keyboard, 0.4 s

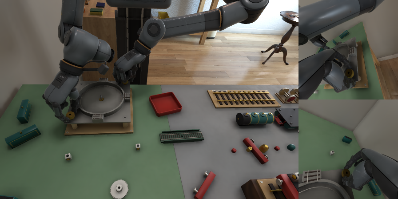R -219 431 340, -1 100 0, -57 0 -82, 8, tips 16 29 123, 25 63 125, 6 45 63, -14 43 57. L -58 433 526, 2 100 -1, 87 -1 50, 17, tips 17 -23 123, 26 -70 125, 6 -44 67, -13 -42 59. Base. Camera 510, 6 71 70, 100 -9 0

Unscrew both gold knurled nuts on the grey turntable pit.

R> r1 s1 q29 x8 L> a1 r1 w1 e29 thumb -1 0 0 middle 0 0 4 ring 0 1 4
